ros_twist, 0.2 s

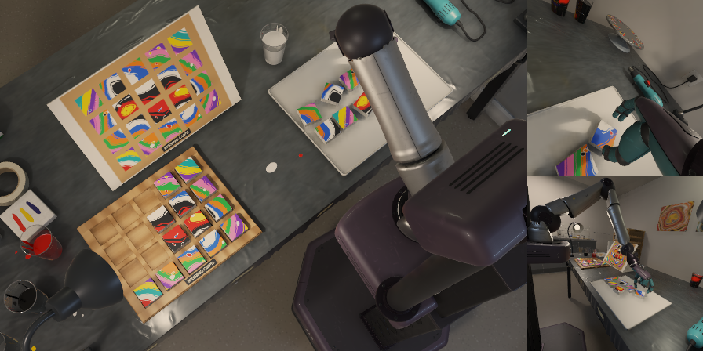R 520 -207 56, 0 0 -100, 60 -80 0, 55, tips 15 15 125, 21 85 126, 4 85 125, -10 42 56, -22 42 51. Base. Camera -64 463 1448, 29 -17 -94, -51 -86 0

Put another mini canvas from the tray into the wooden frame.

twist: {linear: {x: -0.006, y: 0.002, z: -0.007}, angular: {x: 0.00, y: 0.00, z: 0.00}}
gripper: {position: 0.055}
thumb: {thumb_x: 0.000, thumb_y: 0.000, thumb_z: 0.000}
index: {index_x: 0.000, index_y: 0.000, index_z: 0.000}
middle: {middle_x: 0.000, middle_y: 0.000, middle_z: 0.000}
ring: {ring_x: 0.000, ring_y: 0.000, ring_z: 0.000}
little: {little_x: 0.000, little_y: 0.000, little_z: 0.000}
cmd_vel: {linear: {x: 0.000, y: 0.000}, angular: {z: 0.00}}
